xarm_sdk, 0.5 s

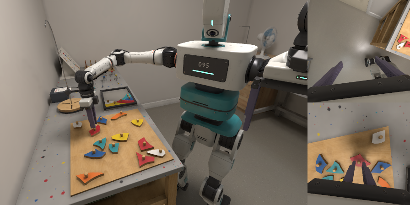R 474 -432 64, 0 0 -100, -73 -68 0, 26. L 409 318 310, 0 0 -100, 0 -100 0, 128. Base. Camera 850 295 573, -69 -57 -46, -63 78 -2
right.set_servo_cartesian([474.1, -432.0, 64.1, -179.9, 0.1, -47.2])
right.set_gripper_position(169)
left.set_servo_cartesian([408.7, 317.7, 310.5, 180.0, 0.0, 0.1])
left.set_gripper_position(850)
base.move(0.0, 0.0, 0.0)

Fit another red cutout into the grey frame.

right.set_servo_cartesian([474.4, -433.2, 38.7, -179.9, 0.1, -47.2])
left.set_servo_cartesian([408.9, 317.3, 310.6, 180.0, 0.0, 0.1])
